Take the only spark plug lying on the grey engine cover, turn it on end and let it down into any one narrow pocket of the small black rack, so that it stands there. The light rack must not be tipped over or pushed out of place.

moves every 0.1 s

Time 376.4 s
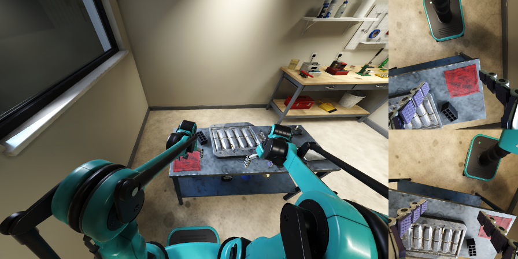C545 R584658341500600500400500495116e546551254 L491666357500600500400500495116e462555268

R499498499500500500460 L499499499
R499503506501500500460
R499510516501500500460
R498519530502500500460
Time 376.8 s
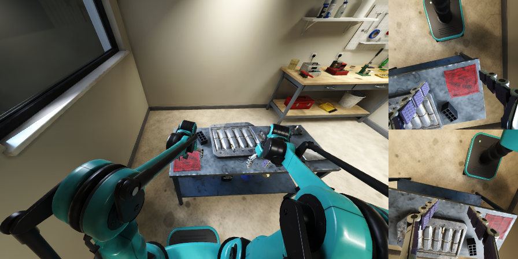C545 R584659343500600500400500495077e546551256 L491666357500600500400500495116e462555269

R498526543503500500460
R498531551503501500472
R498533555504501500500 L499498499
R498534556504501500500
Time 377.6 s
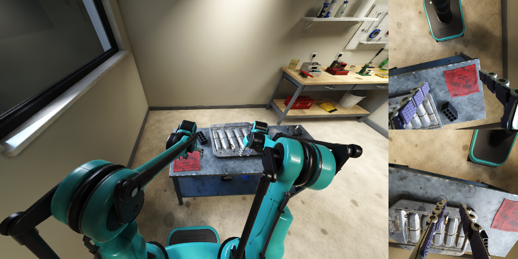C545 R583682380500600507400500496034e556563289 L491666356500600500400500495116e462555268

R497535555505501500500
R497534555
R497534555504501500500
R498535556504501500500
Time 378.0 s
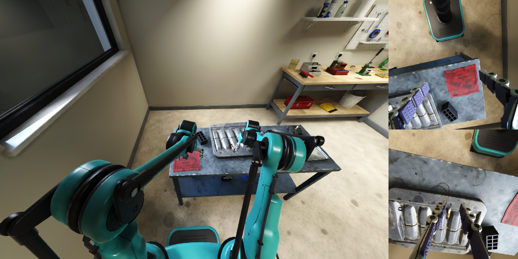C545 R582694398500599511400500497034e559575305 L491666356500600500400500495116e462555268

R498535556505500500500
R498532552504500500500
R498527544504500500500
R498521531
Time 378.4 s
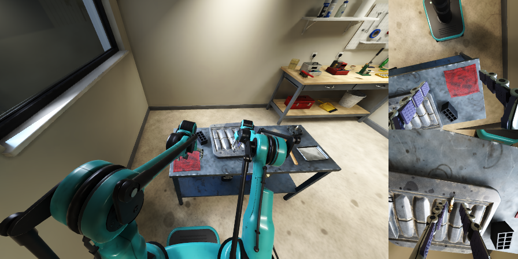C545 R581704413499599514400500497034e560589317 L491666356500600500400500495116e462555267

R498515517
R499508507
R499503501
hold
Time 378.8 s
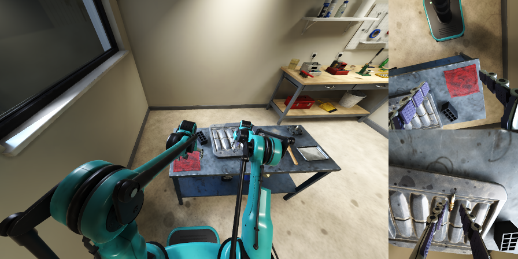C545 R581709418499599516400500497034e560594320 L491666356500600500400500495116e462555267

hold
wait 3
R499497499
R499496498
hold
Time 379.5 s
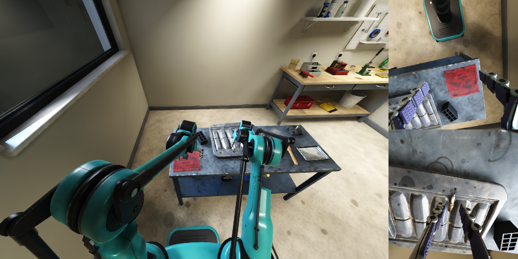C545 R581709418499599516400500497034e560594320 L491666356500600500400500495116e462555268

hold
R499497499
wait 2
R499512502500500500495
R500526504
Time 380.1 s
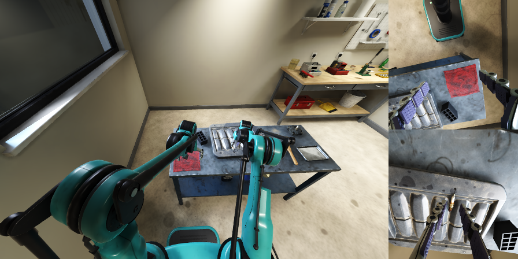C545 R581709418499599516400500497034e560594320 L491666356500600500400500495116e462555268

R500534505
R500531505
R499523503
R499515502
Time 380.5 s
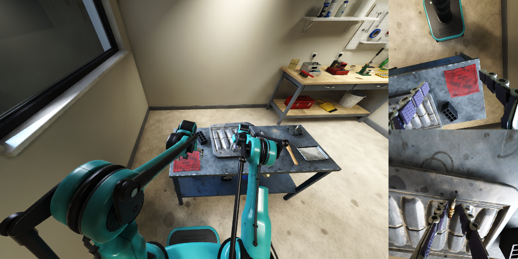C545 R581720419499599516400500497029e561602324 L491666356500600500400500495116e462555267

R499508500
R499503500
hold
R499498499501501500471
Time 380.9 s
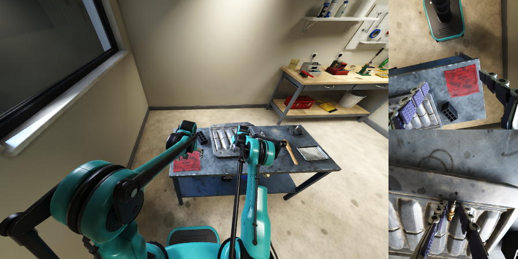C545 R581722420499599516400500497029e561604325 L491666356500600500400500495116e462555267

R499498499
hold
R499498499500500499500
hold
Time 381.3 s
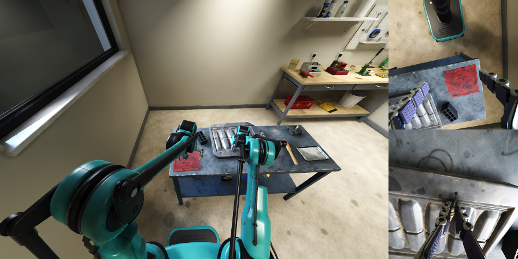C545 R581722420499599517400500498009e561604325 L491666356500600500400500495116e462555268

hold
R499496499
R499487499
R498475500500501501500
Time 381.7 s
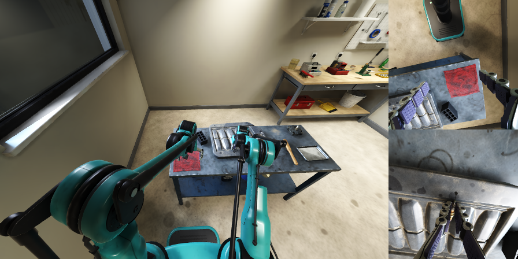C545 R581722420500599517400501498009e561603325 L491666356500600500400500495116e462555267

R493460502499505505500
R487452504498509508500
R488461504498508507500
hold
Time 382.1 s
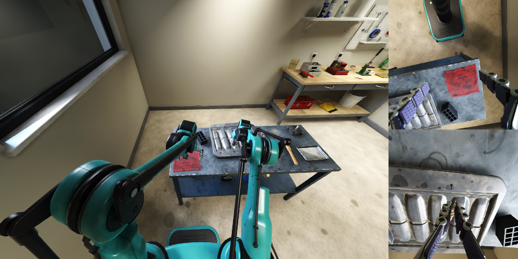C545 R578709421495599515400494505009e560597322 L491666356500600500400500495116e462555268

hold
R498496500
R499497499
hold
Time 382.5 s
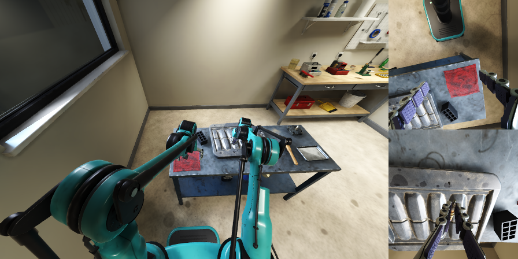C545 R578707421494599514400493507009e560597322 L491666356500600500400500495116e462555267

R497495499499503502500
R494492501498507505500
R491489502497511509500
R487486504496515513500
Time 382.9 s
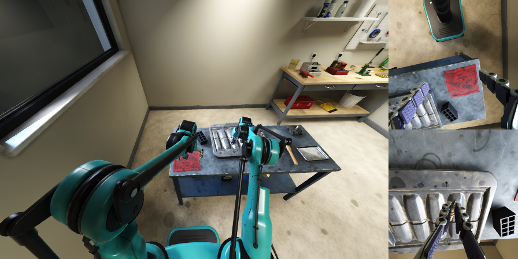C545 R576706422490599513401489513009e560597322 L491666356500600500400500495116e462555267

R484485505495518515500
R482485505495519516500
R481486506495519516500
R480486505495519516500
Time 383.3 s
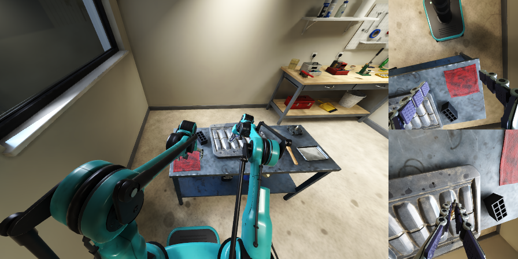C545 R571702424476597511409474533009e562599323 L491666356500600500400500495116e462555267

R480488505495520517500
R480489505494520517500
R480490506495519517500
R479491506495519516500
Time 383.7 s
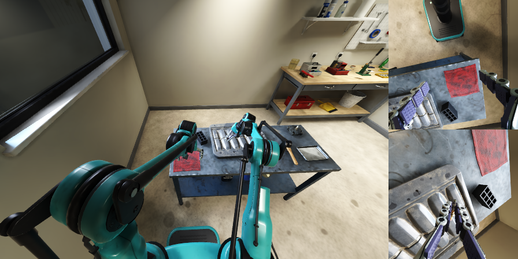C545 R565698426461591512425461554009e564602323 L491666356500600500400500495116e462555267

R478491506495519516500
R478492505495519516500
R478493505495519516500
R478494505495520517500
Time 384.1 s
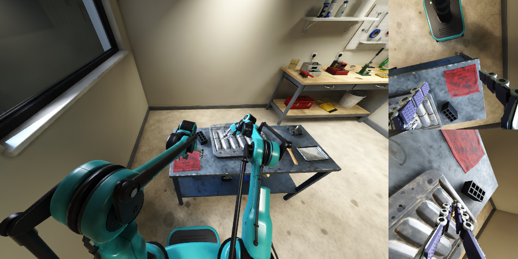C545 R559697428450585515444454569009e564603324 L491666356500600500400500495116e462555267

R477494505494520517500
R477495505494520517500
R477495505494519516500
R477496505495519516500
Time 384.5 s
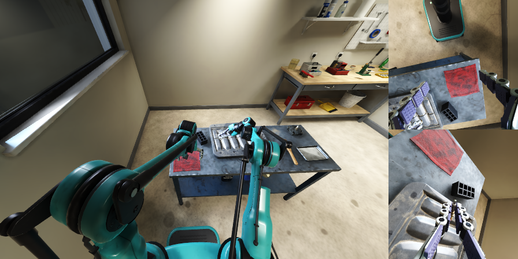C545 R552696430439576523470451582009e564603324 L491666356500600500400500495116e462555267

R477496505495519516500
R477496505495519516500
R477496505495519516500
R476497505495519516500
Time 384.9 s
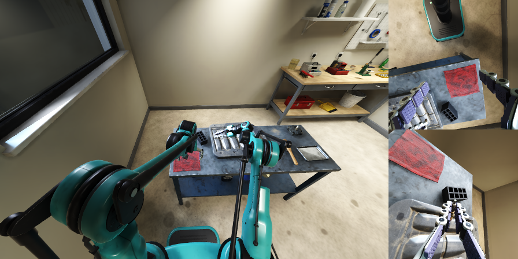C545 R543695432432565534501454589009e563602324 L491666356500600500400500495116e462555267

R476498505495519516500
R476498504495520516500
R476498504494520516500
R476498504494520516500
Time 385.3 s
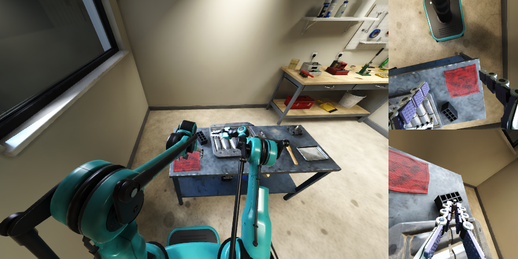C545 R536695434430554546528463588009e561601324 L491666356500600500400500495116e462555267

R475499505495519516500
R476500505495519516500
R476501505495519517500
R476501504495519516500
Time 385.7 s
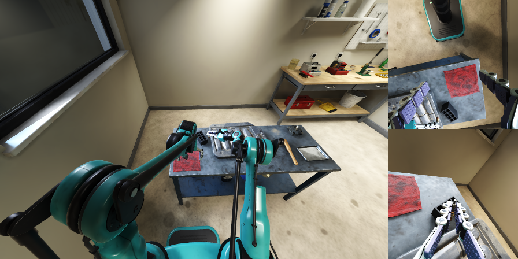C545 R528696436432545558553476581009e557601325 L491666356500600500400500495116e462555268

R475502504495519516500
R475503504495520516500
R477504504495518515500
R481505503496515513500
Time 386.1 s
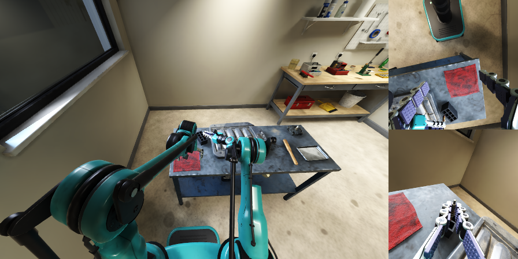C545 R520697437438537570572492569009e552602326 L491666356500600500400500495116e462555268

R488505502497511509500
R493506500
R497504499499503502500
R498502499
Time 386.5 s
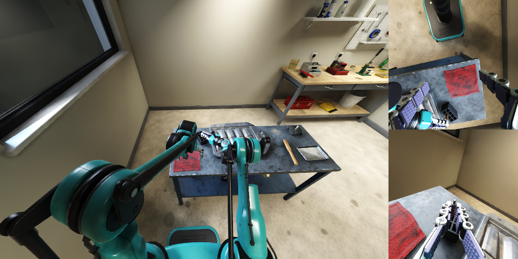C545 R517699438442534574579499561009e549604327 L491666356500600500400500495116e462555268

hold
hold
hold
R500504498
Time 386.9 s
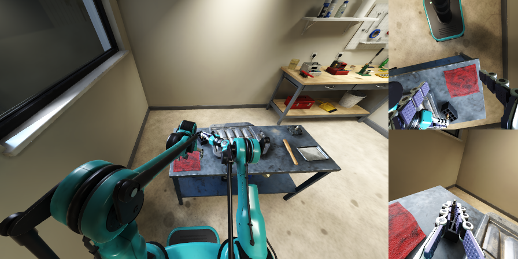C545 R517700438443534574579500561009e549605327 L491666356500600500400500495116e462555268

R500510498500500499500
R500517498
R499521498
R499523498
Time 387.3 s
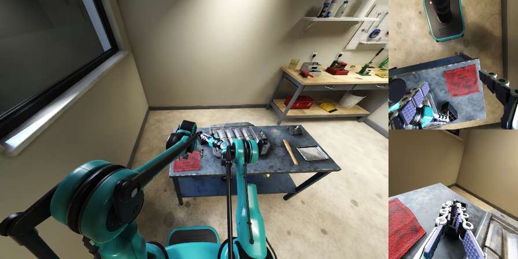C545 R517706438443535574579499561009e549609329 L491666356500600500400500495116e462555268

R499522499
R500519499
R500514499
R500508499
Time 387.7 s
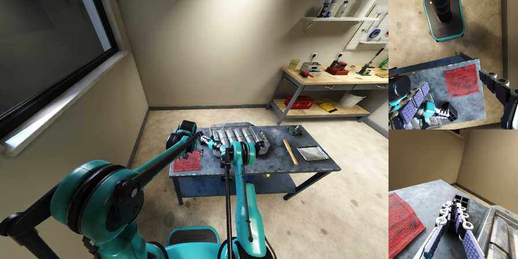C545 R517712438443535574579499561009e549615331 L491666356500600500400500495116e462555267

hold
hold
hold
R499504499
R499508499
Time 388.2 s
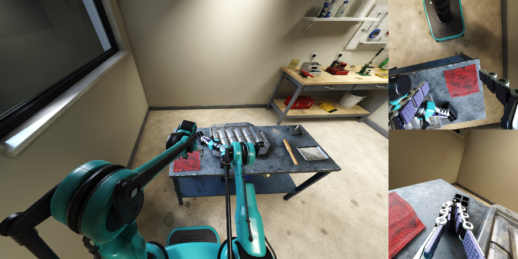C545 R517713438443535574579499561009e549616331 L491666356500600500400500495116e462555268

R499509499
R500506499
R500503499
R500500499500500500531
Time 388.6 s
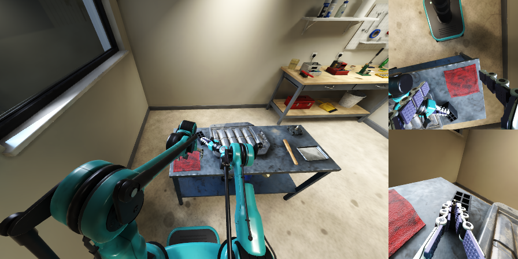C545 R517716438443535574579499561009e549619332 L491666356500600500400500495116e462555267

hold
hold
hold
hold
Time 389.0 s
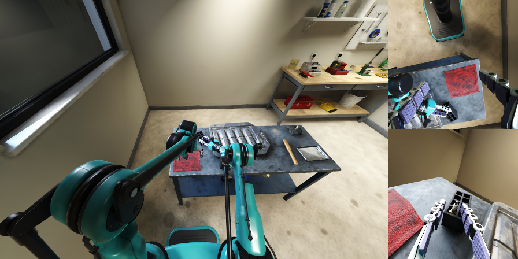C545 R517717438443535574579499561040e549619332 L491666356500600500400500495116e462555268

hold
R500498498
R503493494
R507485489
R512474483
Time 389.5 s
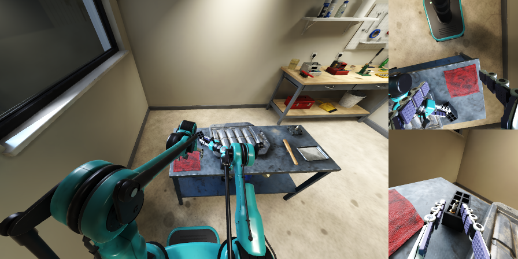C545 R518716437443535574579499561040e550617331 L491666356500600500400500495116e462555267

R515464478
R516457477
R515454478
R511457482
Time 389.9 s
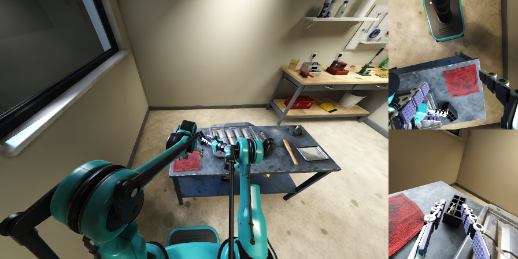C545 R523705431443535574579499561040e553604327 L491666356500600500400500495116e462555268

R508464486
R505476492
hold
hold
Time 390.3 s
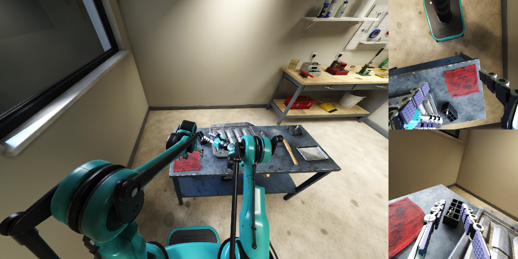C545 R526694427443535574579499561040e554596323 L491666356500600500400500495116e462555268

hold
hold
hold
hold
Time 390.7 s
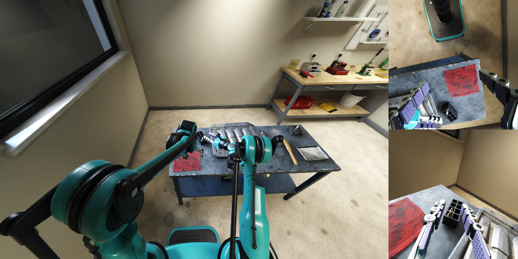C545 R526694427443535574579499561040e554596322 L491666356500600500400500495116e462555268

hold
hold
hold
hold
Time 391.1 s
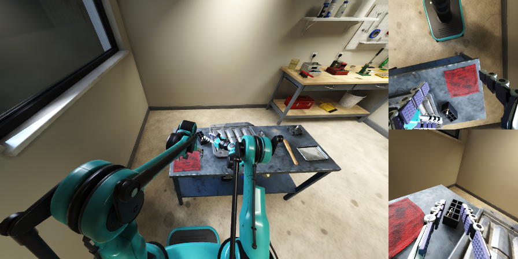C545 R526694427443535574579499561040e554596322 L491666356500600500400500495116e462555268

done
